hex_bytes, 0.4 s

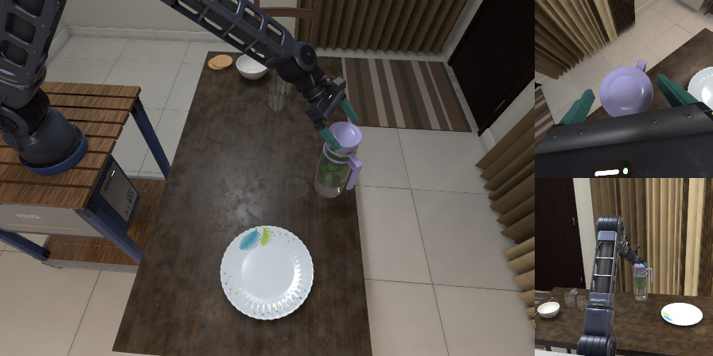R 209 589 547, 62 68 -38, -52 0 -85, 110. Camera 878, 0 83 56, 100 0 0

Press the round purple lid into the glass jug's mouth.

84F7FE4F7800800800000
